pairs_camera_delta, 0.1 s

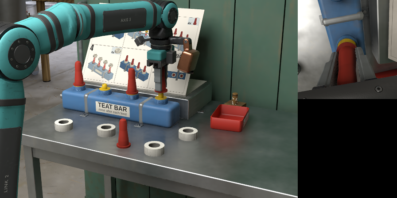R 38 -43 1525, 1 95 32, 42 -30 86, 29. Camera 583, -1 -95 -32

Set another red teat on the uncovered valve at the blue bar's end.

position x=+0 y=+8 z=+3 rotation rx=+0.1 ry=+0.0 rz=+0.0 grip=-1
